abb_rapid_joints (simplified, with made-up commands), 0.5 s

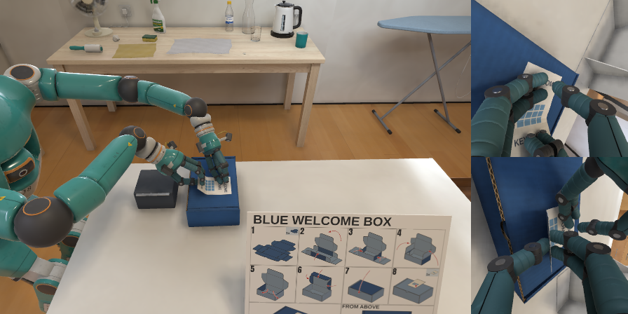R joints 111 45 -76 98 43 -77 83, 665 -27 103, 71 3 -70, 71 1 71, 0, tips 0 -6 144, 12 6 146, -12 7 146. L joints 104 38 -57 58 -89 53 -23, 741 -13 98, 37 -60 -71, 37 -61 70, 5, tips 0 12 145, 12 -10 146, -12 -9 146. Torso joints 340. Base. Camera 752 -667 734, 3 77 -64, 100 -3 1
T_ROB_R: MoveAbsJ [111.3,44.7,-75.8,98.2,43.0,-77.5,83.1], v10, fine, tool0;
T_ROB_R: g_MoveTo 0.0;
T_ROB_R: Set_thumb [0.0,-6.1,144.3];
T_ROB_R: Set_index [11.5,6.3,145.5];
T_ROB_R: Set_middle [-11.5,6.5,145.7];
T_ROB_L: MoveAbsJ [104.0,38.4,-57.1,58.4,-89.1,53.0,-23.3], v10, fine, tool0;
T_ROB_L: g_MoveTo 4.5;
T_ROB_L: Set_thumb [0.0,12.0,145.5];
T_ROB_L: Set_index [11.5,-9.9,146.1];
T_ROB_L: Set_middle [-11.5,-9.3,145.9];
Set_torso [340.4];
Set_base [0.0,0.0,0.0];

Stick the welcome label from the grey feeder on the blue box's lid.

T_ROB_R: MoveAbsJ [111.3,44.7,-75.8,98.0,43.1,-77.3,83.0], v10, fine, tool0;
T_ROB_R: g_MoveTo 0.3;
T_ROB_R: Set_thumb [0.0,4.1,139.5];
T_ROB_R: Set_index [11.5,-4.7,140.1];
T_ROB_R: Set_middle [-11.5,-4.6,140.4];
T_ROB_L: MoveAbsJ [103.1,37.9,-57.2,57.8,-89.1,52.1,-24.1], v20, fine, tool0;
T_ROB_L: g_MoveTo 8.2;
T_ROB_L: Set_thumb [0.0,12.1,145.8];
T_ROB_L: Set_index [11.5,-13.2,147.0];
T_ROB_L: Set_middle [-11.5,-13.3,147.9];
Set_base [-0.1,0.2,0.0];
